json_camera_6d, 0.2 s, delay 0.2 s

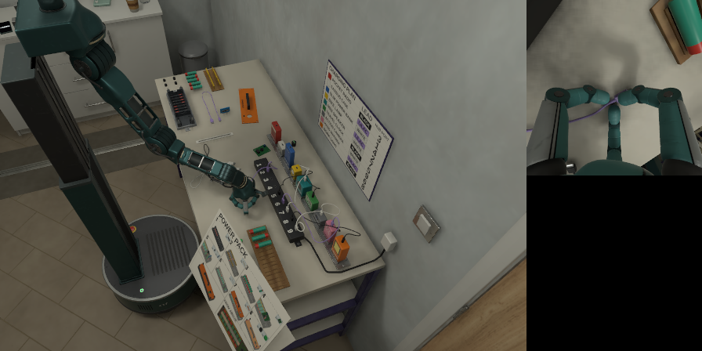R -74 140 1569, 2 76 65, -80 40 -45, 15, tips 0 -16 137, 13 8 135, -14 8 137. Base. Camera 1298, 1 -64 -77
{"arm": {"position": [-0.074, 0.140, 1.569], "rotation": [0.598, 0.511, -0.617, -0.801, 0.397, -0.448], "gripper": 0.015, "thumb": [0.000, -0.016, 0.137], "index": [0.013, 0.008, 0.135], "middle": [-0.014, 0.008, 0.137]}, "base": [0.000, 0.000, 0.000]}

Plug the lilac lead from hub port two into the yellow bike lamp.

{"arm": {"position": [-0.077, 0.145, 1.575], "rotation": [0.599, 0.516, -0.613, -0.801, 0.395, -0.450], "gripper": 0.019, "thumb": [0.000, -0.016, 0.137], "index": [0.018, 0.010, 0.141], "middle": [-0.014, 0.008, 0.137]}, "base": [0.000, 0.000, 0.000]}
